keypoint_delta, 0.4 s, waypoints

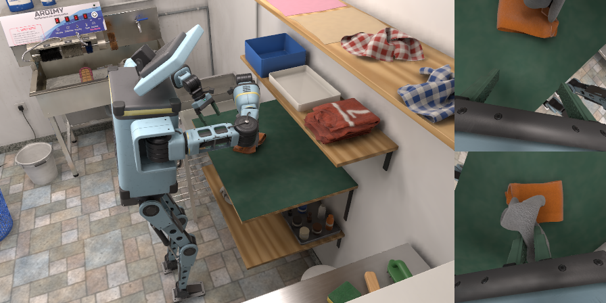R 42 1029 1490, 4 100 4, 38 -6 93, 13. L -135 1096 1602, 45 85 -29, -54 0 -84, 101. Base. Camera 2092, -3 64 77, 100 5 0

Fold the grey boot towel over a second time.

R508528523503500511502499502 L500500500 B500500500
